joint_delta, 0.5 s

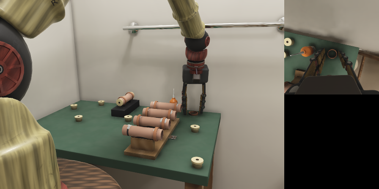R joints 34 44 19 67 9 39 -32, 692 -414 27, 22 -3 -97, -14 -99 0, 50. Torso joints 152. Camera -233 -183 336, 97 -3 -26, -4 -100 -2

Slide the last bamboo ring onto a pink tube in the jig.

R500501500500500499500479
